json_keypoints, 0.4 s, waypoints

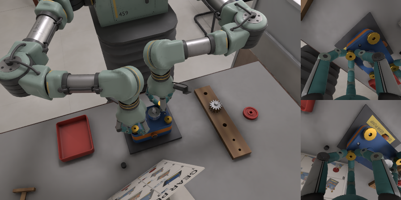R 484 -125 96, 0 0 -100, -12 99 0, 21, tips 0 -18 145, 16 9 145, -16 10 145. L 416 -6 96, 0 0 -100, 98 -20 0, 21, tips 0 19 145, 16 -10 145, -16 -8 145. Base. Camera 864 -162 763, -57 15 -80, 31 95 -5
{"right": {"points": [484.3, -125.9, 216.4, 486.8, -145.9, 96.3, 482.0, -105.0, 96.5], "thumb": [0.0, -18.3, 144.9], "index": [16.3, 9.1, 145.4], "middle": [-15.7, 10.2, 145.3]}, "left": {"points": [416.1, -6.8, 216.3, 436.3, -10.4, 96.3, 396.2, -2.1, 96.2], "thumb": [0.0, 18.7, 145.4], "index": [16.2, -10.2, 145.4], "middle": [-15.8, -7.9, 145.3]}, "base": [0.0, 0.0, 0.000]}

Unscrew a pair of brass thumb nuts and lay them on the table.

{"right": {"points": [483.6, -125.9, 218.4, 494.5, -133.7, 98.4, 474.3, -117.1, 98.3], "thumb": [0.0, -8.7, 140.4], "index": [1.8, 1.5, 137.9], "middle": [-2.6, 1.6, 137.8]}, "left": {"points": [416.5, -6.8, 218.3, 427.2, 0.7, 98.3, 405.3, -13.2, 98.2], "thumb": [0.0, 8.6, 140.6], "index": [4.6, -2.4, 139.5], "middle": [-3.2, -2.4, 139.2]}, "base": [-0.1, 0.0, 0.000]}
